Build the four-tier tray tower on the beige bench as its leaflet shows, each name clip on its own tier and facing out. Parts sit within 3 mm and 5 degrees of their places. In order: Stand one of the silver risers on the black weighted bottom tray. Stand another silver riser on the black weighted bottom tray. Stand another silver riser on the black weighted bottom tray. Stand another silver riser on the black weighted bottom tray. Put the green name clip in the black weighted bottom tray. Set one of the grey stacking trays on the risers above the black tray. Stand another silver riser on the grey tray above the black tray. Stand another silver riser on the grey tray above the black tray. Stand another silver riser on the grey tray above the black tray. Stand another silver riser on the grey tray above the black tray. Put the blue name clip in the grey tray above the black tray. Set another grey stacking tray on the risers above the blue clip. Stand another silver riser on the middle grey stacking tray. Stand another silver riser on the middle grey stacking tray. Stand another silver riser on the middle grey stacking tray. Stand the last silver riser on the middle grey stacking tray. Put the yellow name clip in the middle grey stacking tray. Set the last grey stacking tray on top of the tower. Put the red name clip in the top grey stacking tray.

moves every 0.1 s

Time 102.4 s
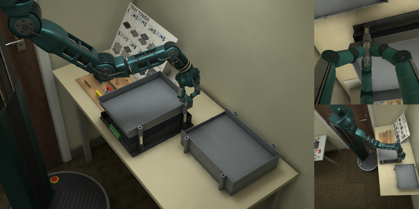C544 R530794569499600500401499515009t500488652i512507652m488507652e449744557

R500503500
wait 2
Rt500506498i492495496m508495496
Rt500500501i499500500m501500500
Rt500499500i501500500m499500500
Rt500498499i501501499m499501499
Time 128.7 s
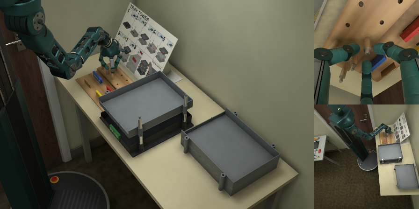C544 R443820652500600500426500432028t500478652i519511653m481511652e404760579

R500518499
R500514500500500500500
R500507500
R500502500
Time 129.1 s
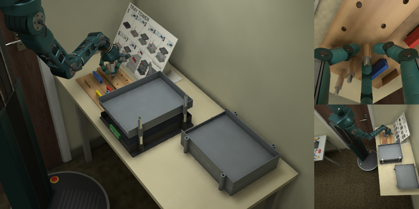C544 R443826652500600500426500432028t500478652i519511653m481511652e404760579

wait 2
Rt500502500i497499500m502499500
Rt500504500i496497500m504498500
Rt500504500
Rt500504500i495497500m504498500
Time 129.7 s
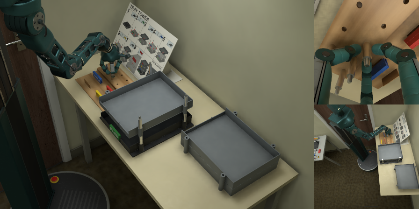C544 R443826652500600500426500432022t500481652i516509653m483510652e404760579

Rt500504500i495497500m504498500
Rt500504500i495497500m504498500
Rt500504500i495497500m504498500
Rt500501500i498499499m501500500
